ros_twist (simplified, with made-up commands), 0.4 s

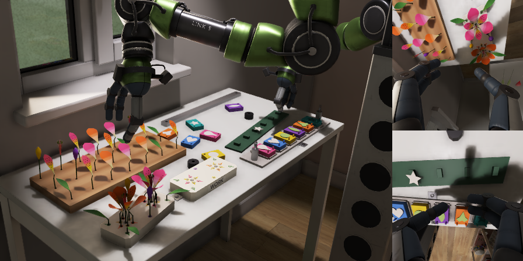R 310 -254 63, 0 0 -100, 19 -98 0, 32, tips 0 -25 129, 12 24 131, -12 24 131. L 316 419 223, 24 14 -96, -92 35 -18, 64, tips 0 41 146, 12 -40 147, -12 -40 147. Base. Camera -341 957 608, 58 -69 -43, -75 -66 4

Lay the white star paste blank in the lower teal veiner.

right_twist: {linear: {x: 0.004, y: 0.009, z: 0.001}, angular: {x: -0.01, y: 0.00, z: 0.00}}
right_gripper: {position: 0.032}
right_thumb: {thumb_x: 0.000, thumb_y: 0.000, thumb_z: 0.000}
right_index: {index_x: 0.000, index_y: 0.000, index_z: 0.000}
right_middle: {middle_x: 0.000, middle_y: 0.000, middle_z: 0.000}
left_twist: {linear: {x: 0.004, y: 0.010, z: -0.004}, angular: {x: -0.02, y: 0.01, z: 0.00}}
left_gripper: {position: 0.064}
left_thumb: {thumb_x: 0.000, thumb_y: 0.000, thumb_z: 0.000}
left_index: {index_x: 0.000, index_y: 0.000, index_z: 0.000}
left_middle: {middle_x: 0.000, middle_y: 0.000, middle_z: 0.000}
cmd_vel: {linear: {x: 0.064, y: 0.213}, angular: {z: -0.006}}
